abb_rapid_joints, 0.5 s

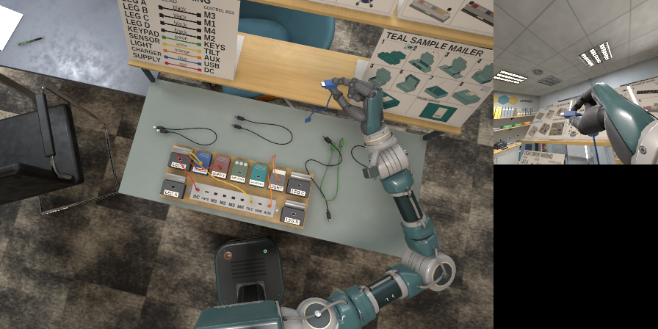R joints 50 74 -30 105 69 1 54, 603 -271 1485, 68 73 -11, 48 -32 82, 0, tips 12 38 124, 17 58 125, 7 45 62, -10 43 56, -22 42 51. Torso joints 848. Base. Camera 338 -41 2155, 16 -1 -99, -12 -99 -1
MoveAbsJ [49.6,73.9,-29.9,105.4,69.2,1.1,53.9], vmax, fine, tool0;
g_MoveTo 0.0;
Set_thumb [12.4,38.2,123.6];
Set_index [17.3,58.4,125.3];
Set_middle [6.7,45.2,62.4];
Set_ring [-10.1,42.7,55.7];
Set_little [-22.0,41.9,51.1];
Set_torso [848.2];
Set_base [0.0,0.0,0.0];

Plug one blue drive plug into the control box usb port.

MoveAbsJ [50.5,64.0,-17.2,107.2,61.8,-40.4,64.1], vmax, fine, tool0;
Set_thumb [20.6,66.5,110.4];
Set_index [21.0,30.5,111.5];
Set_ring [-10.6,42.2,56.1];
Set_little [-21.4,41.0,51.6];
